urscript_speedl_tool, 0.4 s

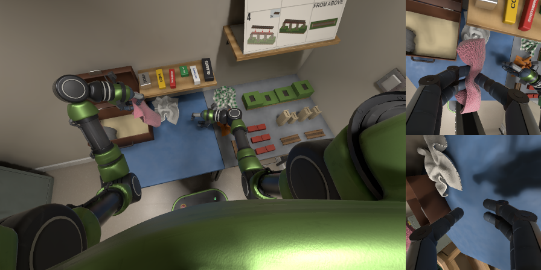R -37 837 462, -63 76 16, 74 65 -20, 31, tips 0 -24 146, 12 24 147, -12 23 147. L -269 562 390, 10 94 32, 95 -19 26, 3, tips 0 9 142, 12 -10 144, -12 -10 144. Base. Camera 939, 0 91 41, 100 0 0

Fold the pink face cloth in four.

speedl(in_tool([0.000, 0.000, 0.000, 0.00, 0.00, 0.00]), a=5) # right
rq_move(193) # right
set_thumb([0.000, 0.000, 0.000]) # right
set_index([0.000, 0.000, 0.000]) # right
set_middle([0.000, 0.000, 0.000]) # right
speedl(in_tool([0.031, -0.082, -0.008, 0.00, 0.11, -0.01]), a=5) # left
rq_move(255) # left
set_thumb([0.000, 0.000, 0.000]) # left
set_index([0.000, 0.000, 0.000]) # left
set_middle([0.000, 0.000, 0.000]) # left
set_base([0.000, 0.000, 0.000])
